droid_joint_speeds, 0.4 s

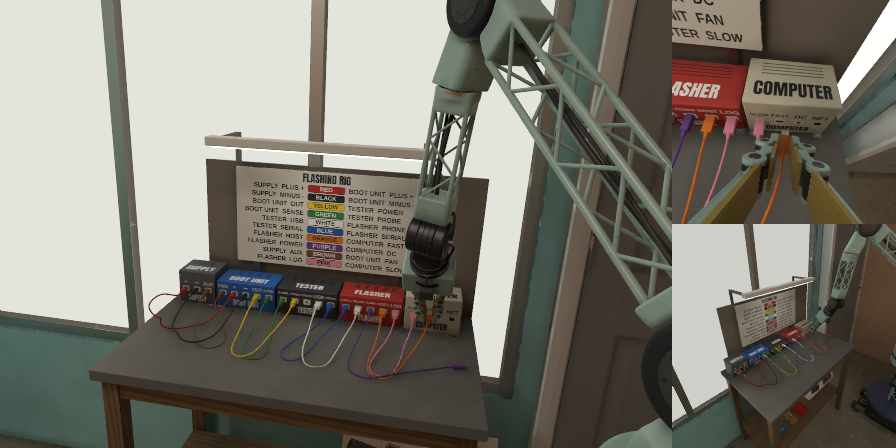R joints 57 45 125 50 -29 -14, 342 -709 89, -7 -58 -81, -100 9 2, 16. Torso joints 149. Camera 386 554 694, 16 -94 -28, -98 -18 4

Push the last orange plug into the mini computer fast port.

[0.06, 0.08, -0.04, -0.35, -0.01, 0.12, 1.00, 0.000]
